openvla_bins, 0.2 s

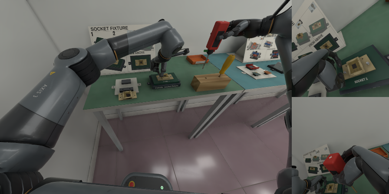R 326 -281 445, -90 31 31, 0 -70 71, 36, tips 18 18 124, 26 71 125, 6 71 124, -15 71 121. L 76 -135 591, -2 76 65, 40 60 -69, 7, tips 17 -30 108, 25 -63 109, 6 -44 75, -13 -40 66. Base. Camera 402, 0 -69 -73

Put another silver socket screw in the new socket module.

128 128 128 128 128 128 56 128 128 128 128 128 128 128 128 128 128 128 128 129 120 119 128 128 128 19 128 128 128 128 128 128 128 128 128 128 128 128 128 128 128
